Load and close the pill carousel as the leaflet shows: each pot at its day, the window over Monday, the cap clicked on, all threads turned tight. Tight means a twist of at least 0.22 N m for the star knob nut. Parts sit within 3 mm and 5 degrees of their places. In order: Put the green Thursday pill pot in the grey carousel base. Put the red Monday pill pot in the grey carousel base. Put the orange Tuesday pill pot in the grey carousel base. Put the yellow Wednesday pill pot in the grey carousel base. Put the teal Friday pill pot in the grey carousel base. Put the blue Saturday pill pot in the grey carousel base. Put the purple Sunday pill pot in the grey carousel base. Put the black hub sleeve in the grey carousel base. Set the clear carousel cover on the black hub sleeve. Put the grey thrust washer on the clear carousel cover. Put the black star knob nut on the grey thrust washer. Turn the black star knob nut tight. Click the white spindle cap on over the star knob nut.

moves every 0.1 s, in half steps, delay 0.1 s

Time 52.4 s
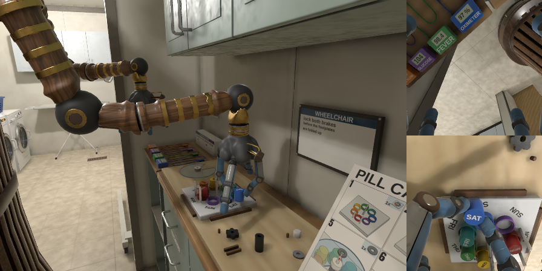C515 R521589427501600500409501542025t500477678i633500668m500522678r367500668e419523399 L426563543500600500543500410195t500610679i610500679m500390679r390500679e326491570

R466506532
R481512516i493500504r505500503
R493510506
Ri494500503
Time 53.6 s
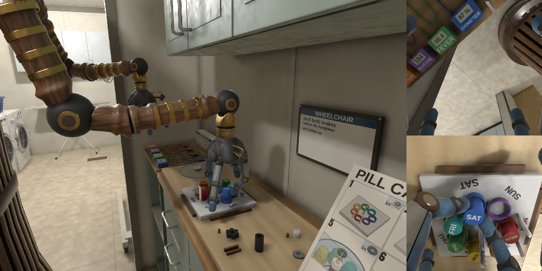C515 R515595434500600500409500542026t500477678i617500677m500522678r379500675e417523400 L426563543500600500543500410195t500610679i610500679m500390679r390500679e326491570

R499508497t500499500i501500500m500501500
R499504497t500498500
Rt500498500m500502500
Rt500498500m500502500
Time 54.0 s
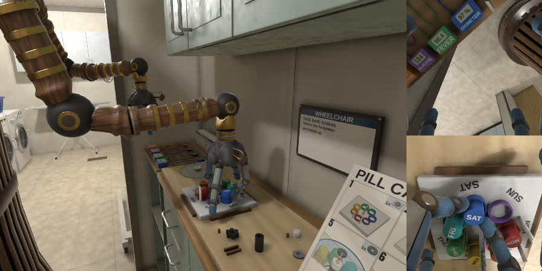C515 R515596434500600500409500542031t500474679i618500677m500525678r377500675e417523400 L426563543500600500543500410195t500610679i610500679m500390679r390500679e326491570

Rt500498500m500503500
R499496497t500498500i508500496r494500496
R499478497i514500492m500502500r487500491
R500458496500502500500t500497500i515500491m500503500r487500491
R503438482500514500500t500496500i512500492m500504500r488500491
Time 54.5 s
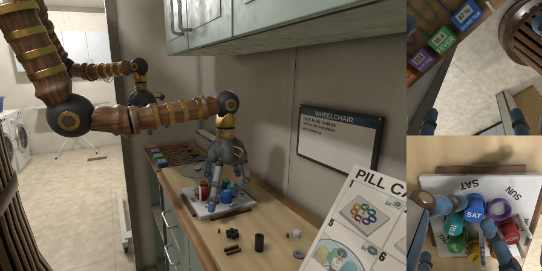C515 R516591434500600500410500543036t500472679i630500670m500527678r367500668e416523399 L426563543500600500543500410195t500610679i610500679m500390679r390500679e326491570

R509428465500528500500i511500492r488500491
R522446440501544498500i510500492r490500492
R535474417501556498500i508500493
R543498407501560498500i505500495
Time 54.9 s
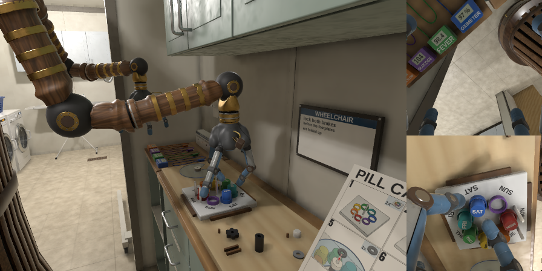C515 R520580422502600500427501568042t500469679i641500662m500530678r355500658e418523398 L426563543500600500543500410195t500610679i610500679m500390679r390500679e326491570

R548512411501560496500i505500496
R553520415500560496500e535486516
R560520418500562496500m500501500
R563518426500562496500i504500496
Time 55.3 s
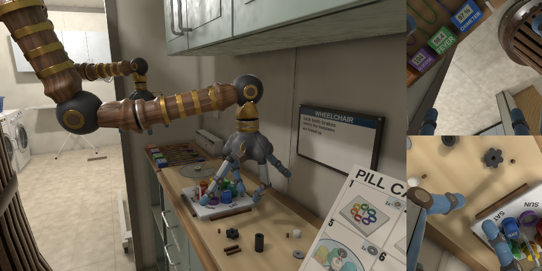C515 R532584404504600500466502594042t500469679i643500660m500531678r354500658e426521401 L426563543500600500543500410195t500610679i610500679m500390679r390500679e326491570

R569518428498562495500
R575518435496560494500i503500497
R578518438496560494500i503500497
R584518445495560496500
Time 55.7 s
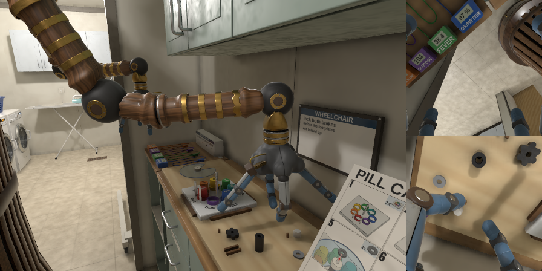C515 R549588389505600496512503599043t500469679i642500661m500531678r354500658e442513404 L426563543500600500543500410195t500610679i610500679m500390679r390500679e326491570

R586516452495560496500
R584514460496558494500i503500497
R577512468496552494500
R558508478495538496500
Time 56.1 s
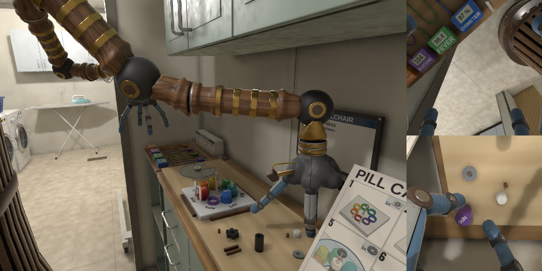C515 R567593380504600492553505584043t500469679i641500662m500531678r354500658e464499402 L427563543500600500543500410195t500610679i610500679m500390679r390500679e325491570

R538502485497524497500i503500497
R518500492497512497500
Ri503500497
R497496501i503500497
